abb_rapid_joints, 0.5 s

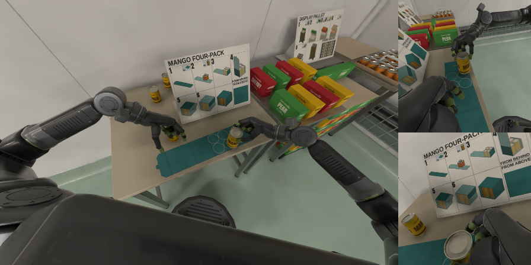R joints 33 50 -45 108 97 -40 23, 415 -74 91, -31 79 -53, 93 37 0, 32, tips 15 13 125, 15 76 125, 6 45 62, -10 43 56, -22 42 51. L joints 31 69 -32 131 100 -62 8, 290 156 143, -37 -33 -87, -66 75 0, 48, tips 15 -4 125, 15 -89 126, 6 -44 75, -10 -40 66, -22 -39 60. Torso joints 296. Base. Head 12 54. Camera 81 15 555, 55 12 -83, 20 -98 -1
T_ROB_R: MoveAbsJ [32.8,49.8,-44.9,108.1,96.9,-40.1,22.9], vmax, fine, tool0;
T_ROB_R: g_MoveTo 32.4;
T_ROB_R: Set_thumb [15.5,13.2,124.5];
T_ROB_R: Set_index [15.1,75.7,125.5];
T_ROB_R: Set_middle [6.2,45.4,62.4];
T_ROB_R: Set_ring [-10.0,43.3,56.0];
T_ROB_R: Set_little [-21.9,41.9,51.2];
T_ROB_L: MoveAbsJ [31.2,68.5,-31.9,130.9,100.3,-62.1,8.4], vmax, fine, tool0;
T_ROB_L: g_MoveTo 47.5;
T_ROB_L: Set_thumb [15.0,-3.8,124.5];
T_ROB_L: Set_index [15.0,-89.1,125.6];
T_ROB_L: Set_middle [6.3,-43.6,74.7];
T_ROB_L: Set_ring [-9.8,-40.1,66.3];
T_ROB_L: Set_little [-21.6,-38.9,59.5];
Set_torso [296.2];
Set_base [0.0,0.0,0.0];
Set_head [11.6,53.7];

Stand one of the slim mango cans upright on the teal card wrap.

T_ROB_R: MoveAbsJ [32.7,47.4,-46.3,106.5,94.7,-39.1,23.0], vmax, fine, tool0;
T_ROB_R: g_MoveTo 17.4;
T_ROB_R: Set_thumb [17.2,35.1,120.6];
T_ROB_R: Set_index [17.2,54.7,121.2];
T_ROB_R: Set_middle [6.2,45.4,62.3];
T_ROB_R: Set_ring [-10.2,43.2,55.7];
T_ROB_R: Set_little [-21.3,41.4,51.5];
T_ROB_L: g_MoveTo 47.4;
T_ROB_L: Set_thumb [15.0,-3.9,124.6];
T_ROB_L: Set_index [15.1,-89.7,125.5];
T_ROB_L: Set_middle [6.3,-43.6,74.8];
T_ROB_L: Set_ring [-10.4,-40.2,65.7];
T_ROB_L: Set_little [-21.5,-39.0,59.1];
